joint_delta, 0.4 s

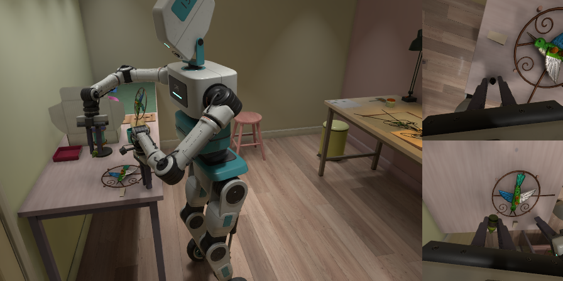R joints 85 53 -90 101 -88 71 -14, 490 -198 936, 10 26 -96, -88 47 4, 24. L joints 51 10 -83 104 53 -98 99, 312 -25 801, 0 0 -100, 16 -99 0, 30. Torso joints 397. Base. Camera 563 1150 1579, -40 -81 -43, -89 45 -2

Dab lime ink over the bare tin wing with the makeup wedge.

R499500499500499499500497 L556524538526580503367500 T501 B500500500
